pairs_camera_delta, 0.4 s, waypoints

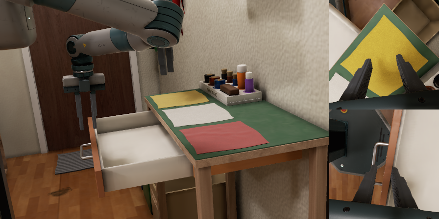R -251 51 1288, 4 96 27, 98 -9 20, 30. L 10 -155 1571, 9 96 27, 45 -28 85, 52. Base. Camera 1176, -9 -96 -27

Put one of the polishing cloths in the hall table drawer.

R: position x=+96 y=-49 z=+50 rotation rx=+0.1 ry=+0.4 rz=-1.4 grip=+6 | L: position x=+0 y=+0 z=+42 rotation rx=+1.5 ry=+15.1 rz=+4.3 grip=-4 | base forward=+0 left=+0 turn_left=+0.0
